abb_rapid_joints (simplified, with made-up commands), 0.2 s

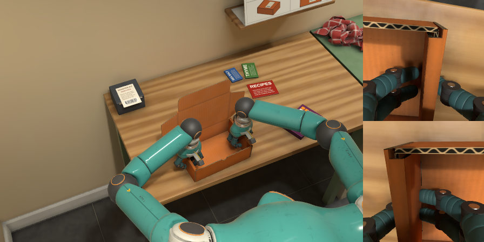R joints 86 25 -75 61 76 -77 -57, 577 -39 28, 11 -1 -99, -37 93 -5, 3, tips 0 -19 147, 12 1 142, -12 0 141. L joints 65 45 -53 94 63 -93 -13, 503 171 37, 9 3 -100, -35 94 0, 13, tips 0 16 145, 12 -13 145, -12 -14 144. Torso joints 473. Base. Camera -388 298 1364, 64 -8 -77, -14 -99 -2
T_ROB_R: MoveAbsJ [86.4,24.9,-75.0,61.1,75.8,-77.4,-57.3], v10, fine, tool0;
T_ROB_R: g_MoveTo 3.0;
T_ROB_R: Set_thumb [0.0,-19.4,147.5];
T_ROB_R: Set_index [11.5,1.3,142.4];
T_ROB_R: Set_middle [-11.5,0.1,141.4];
T_ROB_L: MoveAbsJ [65.1,45.0,-53.3,94.3,63.4,-92.7,-13.4], v10, fine, tool0;
T_ROB_L: g_MoveTo 12.8;
T_ROB_L: Set_thumb [0.0,16.4,144.7];
T_ROB_L: Set_index [11.5,-13.3,145.2];
T_ROB_L: Set_middle [-11.5,-13.6,144.0];
Set_torso [472.5];
Set_base [0.0,0.0,0.0];

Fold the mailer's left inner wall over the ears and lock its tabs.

T_ROB_R: MoveAbsJ [86.2,24.9,-74.9,61.2,75.9,-77.1,-57.5], v10, fine, tool0;
T_ROB_R: g_MoveTo 0.0;
T_ROB_R: Set_thumb [0.0,8.2,134.6];
T_ROB_R: Set_index [11.5,-11.3,135.9];
T_ROB_R: Set_middle [-11.5,-13.5,134.0];
T_ROB_L: MoveAbsJ [67.1,46.1,-51.7,96.0,65.7,-95.6,-12.7], v150, fine, tool0;
T_ROB_L: g_MoveTo 35.2;
T_ROB_L: Set_thumb [0.0,29.4,144.7];
T_ROB_L: Set_index [11.5,-25.3,146.2];
T_ROB_L: Set_middle [-11.5,-24.6,146.0];
Set_base [0.0,0.1,0.0];
